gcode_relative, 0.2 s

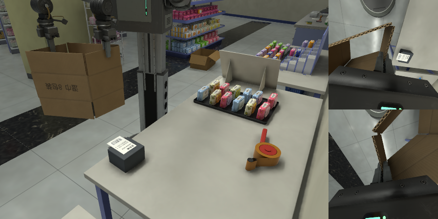R 529 -256 1183, 0 0 -100, 34 94 0, 3. L 478 21 1183, 0 0 -100, 34 94 0, 3. Base. Camera 1395 639 1494, -82 -29 -49, -34 94 0

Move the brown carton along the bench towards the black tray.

T1 G91 G1 X0.4 Y0.7 Z0.0 A0.0 B0.0 C0.0 S0.2
T2 G91 G1 X0.0 Y0.0 Z0.0 A0.0 B0.0 C0.0 S0.3
M100 (base) -0.3 0.0 5.0
